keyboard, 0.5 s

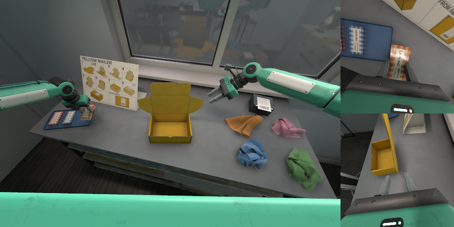R 212 469 497, -70 71 0, 3 2 100, 40. L -483 569 493, -1 98 17, 100 -1 9, 41. Base. Head 1 50. Camera 680, 0 77 64, 100 0 0

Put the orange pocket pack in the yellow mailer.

L> d120 r31 s50 e1 x1
